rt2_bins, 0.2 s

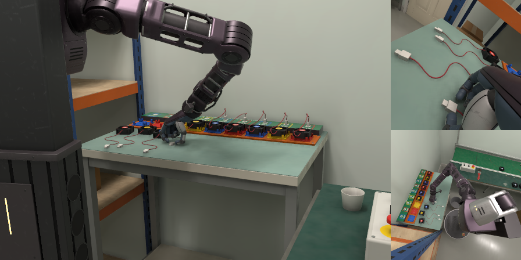R 345 -226 1, -12 9 -99, 32 95 4, 12, tips 14 22 90, 14 57 91, 5 37 62, -8 34 55, -18 33 50. Base. Camera -884 -584 379, 94 22 -25, 22 -98 -3

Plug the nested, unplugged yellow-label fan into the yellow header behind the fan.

0 127 128 126 128 128 128 215 128 128 128 128 128 128 128 128 128 128 128 128 128 128 128 128 128 128
